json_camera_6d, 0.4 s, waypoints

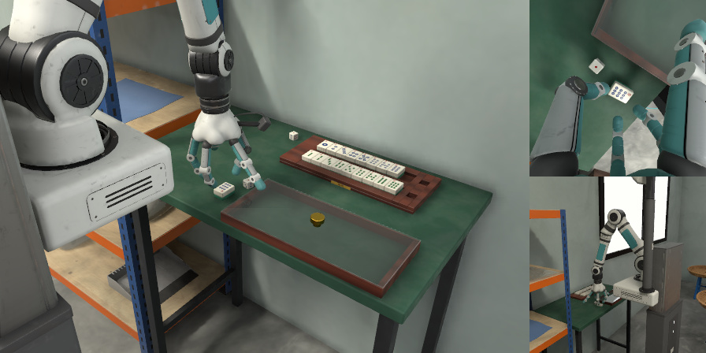R -94 -6 1088, 4 87 49, -87 27 -42, 52, tips 0 -34 146, 111 -36 131, 20 28 147, -20 27 146, -110 -36 132. Base. Camera 612, 1 -85 -52
{"arm": {"position": [-0.094, -0.006, 1.088], "rotation": [0.497, 0.410, -0.765, -0.867, 0.272, -0.418], "gripper": 0.052, "thumb": [0.000, -0.034, 0.146], "index": [0.111, -0.036, 0.131], "middle": [0.020, 0.028, 0.147], "ring": [-0.020, 0.027, 0.146], "little": [-0.110, -0.036, 0.132]}, "base": [0.000, 0.000, 0.000]}

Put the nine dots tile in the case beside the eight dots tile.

{"arm": {"position": [-0.096, -0.001, 1.091], "rotation": [0.558, 0.393, -0.731, -0.830, 0.297, -0.473], "gripper": 0.052, "thumb": [0.000, -0.035, 0.146], "index": [0.113, -0.037, 0.129], "middle": [0.020, 0.028, 0.147], "ring": [-0.020, 0.027, 0.146], "little": [-0.113, -0.037, 0.128]}, "base": [0.000, 0.000, 0.001]}
